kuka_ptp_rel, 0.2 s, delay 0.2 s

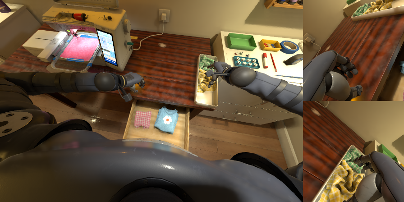R joints 67 64 -86 121 27 -58 72, 540 -244 328, 19 1 -98, 98 5 19, 96, tips 15 -12 123, 21 105 125, 3 106 126, -13 103 122, -27 99 105. L joints 54 65 -84 137 24 -51 54, 403 139 299, 12 -9 -99, -82 56 -15, 24, tips 15 -27 125, 21 -67 126, 4 -66 126, -12 -66 122, -28 -69 109. Torso joints 659. Base. Camera 110 11 802, 41 8 -91, 19 -98 0

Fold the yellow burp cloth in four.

R: PTP_REL {A1 0.29, A2 0.62, A3 -0.57, A4 -1.01, A5 1.78, A6 3.41, A7 -4.07}
R: GRIP(66.5)
R: SET_thumb({thumb_x -1.0, thumb_y 6.1, thumb_z -0.4})
R: SET_index({index_x -0.5, index_y -7.4, index_z 0.4})
R: SET_middle({middle_x -0.2, middle_y -7.8, middle_z 0.0})
R: SET_ring({ring_x 0.1, ring_y -7.8, ring_z -0.2})
R: SET_little({little_x -0.2, little_y -5.0, little_z 0.2})
L: GRIP(24.4)
